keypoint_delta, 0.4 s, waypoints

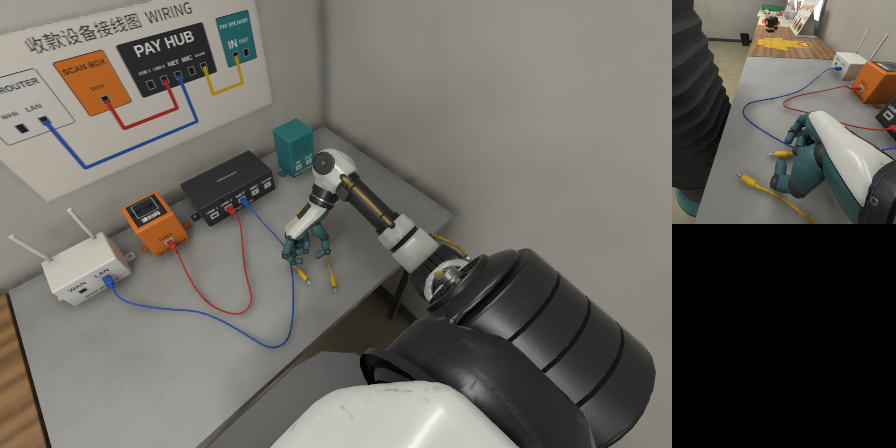R -55 607 355, 17 86 -49, -95 0 -33, 15, tips 17 25 106, 18 68 107, 6 43 74, -10 40 66, -21 39 59. Base. Head -43 52. Camera 662, 1 79 61, 100 -1 0

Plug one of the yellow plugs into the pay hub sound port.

R480537489503500503514500501t500501500i500498501m500500500r500500500l500500500 B500500500
